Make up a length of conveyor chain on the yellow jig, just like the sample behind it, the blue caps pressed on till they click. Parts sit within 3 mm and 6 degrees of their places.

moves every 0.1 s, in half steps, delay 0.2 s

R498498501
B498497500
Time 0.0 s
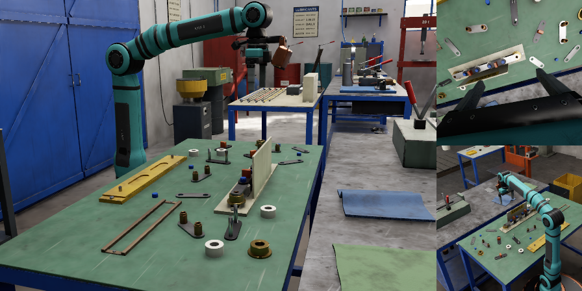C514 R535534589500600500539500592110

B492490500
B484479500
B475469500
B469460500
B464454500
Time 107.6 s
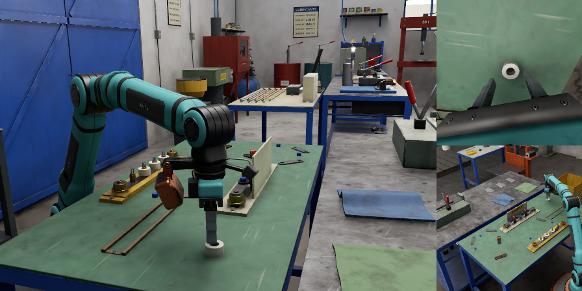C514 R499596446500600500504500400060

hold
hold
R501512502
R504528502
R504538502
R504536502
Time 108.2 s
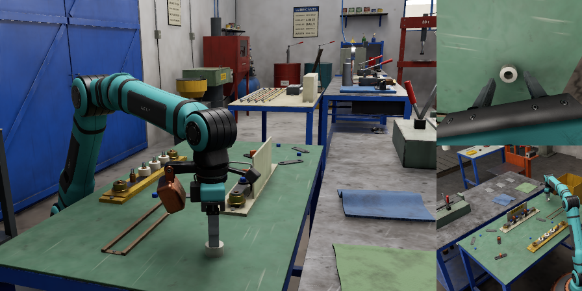C514 R499598446500600500504500400060

R499526503
R499516503
hold
hold
hold
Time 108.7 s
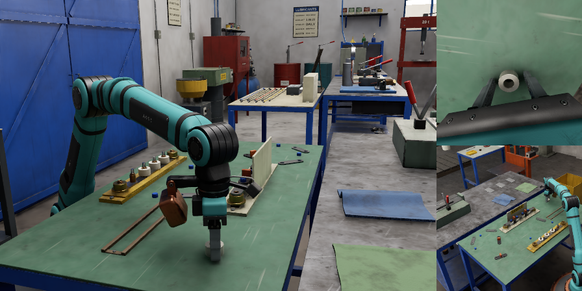C514 R500605446500600500504500400060

R499496503500500500470
hold
hold
R498498501
hold
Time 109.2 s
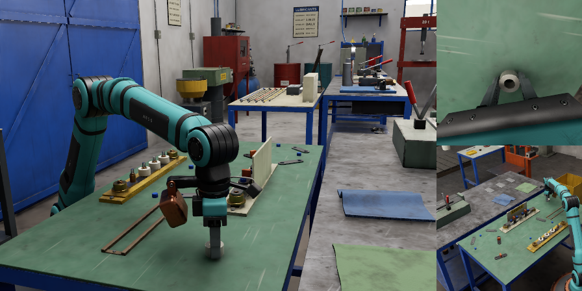C514 R500605446500600500504500400038

hold
R493484511500500500490
R484472525
R470460552
R456458576
R443460597
R433460609
R428462617
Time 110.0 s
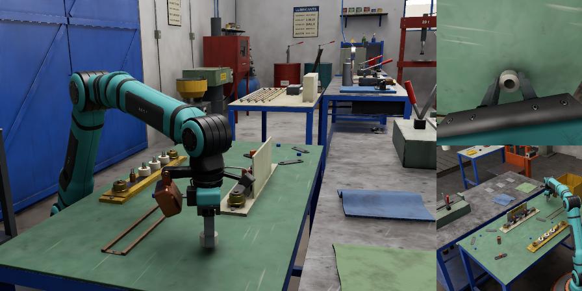C514 R496601452500600500504500400038

R428466619
R429468621
R429470621
R427470622
R427472622
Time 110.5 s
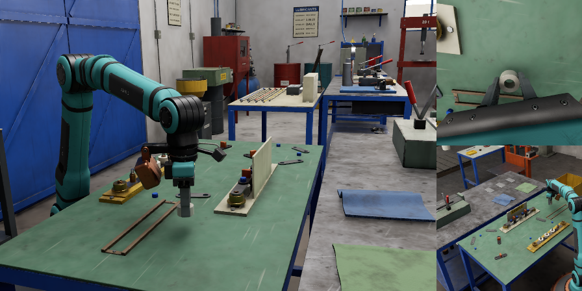C514 R483594473500600500504500400038

R426474620
R427474622
R427476622
R427476622
R426480620
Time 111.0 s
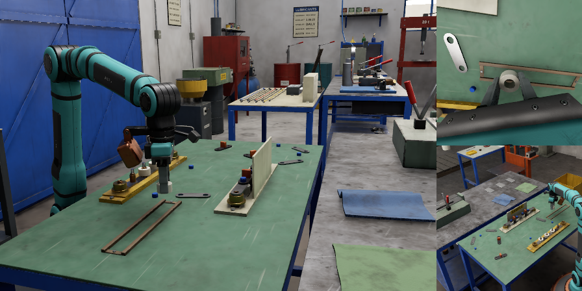C514 R466588501500600500504500400038

R427482622
R427484622
R427484622
R427488622
R428492619
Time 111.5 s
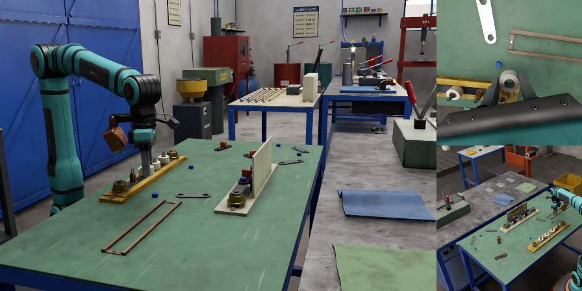C514 R450585526500600500504500400038

R437500603
R450508582
R469514547
R485516522
R497512506
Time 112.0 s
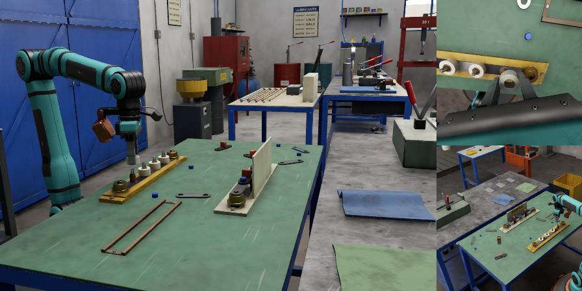C514 R436584549500600500504500400038

hold
hold
hold
R498518501
R499536498
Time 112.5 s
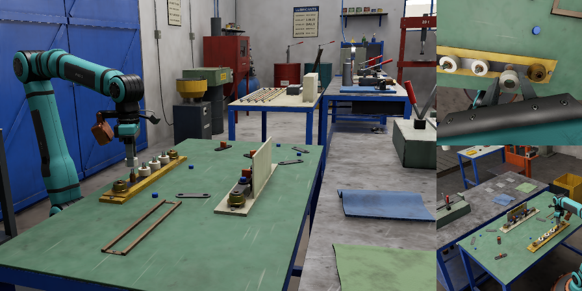C514 R434587552500600500504500400038

R499546498
R500540500
R498536501
R498536501
R498534501
